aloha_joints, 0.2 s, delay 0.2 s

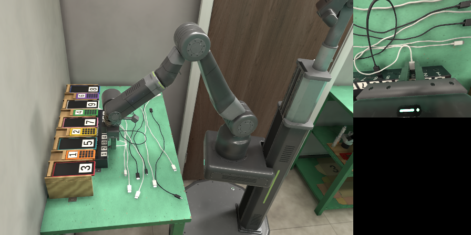R joints -19 44 84 0 52 6, 570 108 37, 0 0 -100, -24 97 0, 13. Torso joints 357. Camera 335 989 895, -1 -79 -61, -99 -7 11
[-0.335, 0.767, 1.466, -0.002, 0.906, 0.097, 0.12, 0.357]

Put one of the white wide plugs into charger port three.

[-0.331, 0.789, 1.423, -0.002, 0.901, 0.101, 0.00, 0.357]
